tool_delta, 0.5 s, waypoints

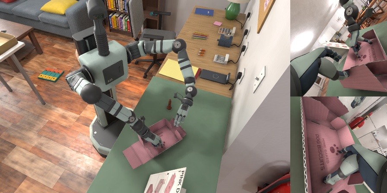R 50 1033 518, 1 100 -1, 94 -2 -33, 61, tips 13 -12 102, 13 86 105, 5 37 62, -8 34 55. L 182 937 600, -21 86 -46, 37 51 78, 45, tips 12 -10 104, 19 -68 106, 5 -68 105, -8 -34 56. Base. Camera 1043, 0 76 65, 100 0 0

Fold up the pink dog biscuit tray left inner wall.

R501496516503501501485t503506501i502489502m500499500r500500500 L534450527489500500498t501498500i500501500m500500500r501500500 B500500500
